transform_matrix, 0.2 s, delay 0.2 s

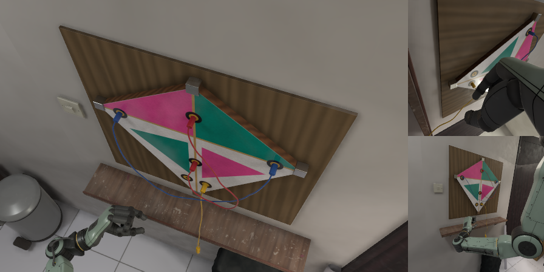R 529 -44 930, 21 -95 -23, 64 -5 77, 14, tips 19 33 149, 21 79 150, 8 52 90, -13 49 79. Camera 204 -341 2106, 50 14 -85, 26 -97 0
matrix: 0.741 0.639 0.206 0.529 0.306 -0.048 -0.951 -0.044 -0.597 0.768 -0.231 0.930; gripper: 0.014; thumb: 0.019 0.033 0.149; index: 0.021 0.079 0.150; middle: 0.008 0.052 0.090; ring: -0.013 0.049 0.079

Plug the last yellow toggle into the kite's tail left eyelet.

matrix: 0.538 0.835 0.118 0.510 0.358 -0.099 -0.928 -0.045 -0.763 0.542 -0.352 0.890; middle: 0.008 0.053 0.090
